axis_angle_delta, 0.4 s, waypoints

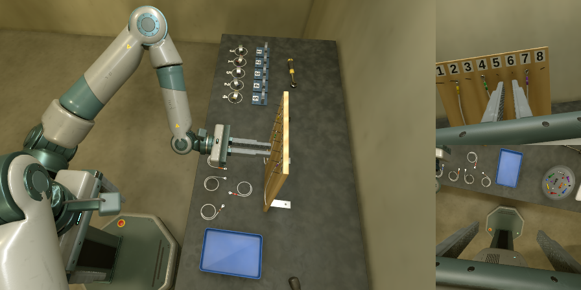R 362 1 1350, 0 0 -100, 0 -100 0, 128. L 692 302 1159, 100 -5 0, -5 -100 0, 18. Base. Camera 592 -57 1842, -7 47 -88, 100 8 -3

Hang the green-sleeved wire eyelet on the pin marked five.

right position: 0.0 -0.1 0.0; rotation: 0.40 -0.92 -0.05 0.1
left position: 1.1 5.2 0.1; rotation: 0.76 -0.63 0.18 0.2
base: 0.0 0.0 0.0
